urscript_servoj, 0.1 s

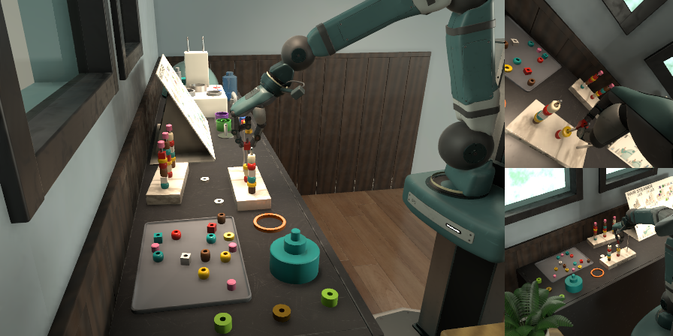R joints 23 4 113 25 -9, 532 -189 134, -2 -9 -100, 96 -27 0, 4, tips 16 33 124, 16 59 125, 7 45 63. Torso joints 477. Base. Camera 802 690 454, -28 -88 -39, -95 31 0
servoj([0.3993, 0.0784, 1.9809, 0.4287, -0.1557])
rq_move(245)
set_thumb([0.016, 0.033, 0.124])
set_index([0.016, 0.059, 0.125])
set_middle([0.007, 0.045, 0.063])
set_torso([0.477])
set_base([0.000, 0.000, 0.0000])

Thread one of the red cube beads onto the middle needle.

servoj([0.3927, 0.0809, 2.0051, 0.3876, -0.2753])
rq_move(255)
set_thumb([0.016, 0.040, 0.122])
set_index([0.017, 0.051, 0.123])
